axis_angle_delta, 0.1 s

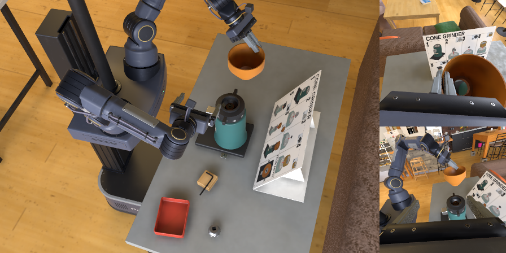R 435 -194 440, 4 92 -39, 99 -8 -9, 110. L 551 144 358, 67 -24 -71, -34 -94 0, 6. Base. Camera 714 -918 1503, -22 50 -84, 96 28 -9

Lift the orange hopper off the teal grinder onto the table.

right position: 0.0 0.0 0.0; rotation: -0.44 -0.87 -0.21 0.1
left position: 0.8 4.9 -1.2; rotation: 0.00 0.01 1.00 4.0; gripper: 0.0
base: 0.0 0.0 0.0
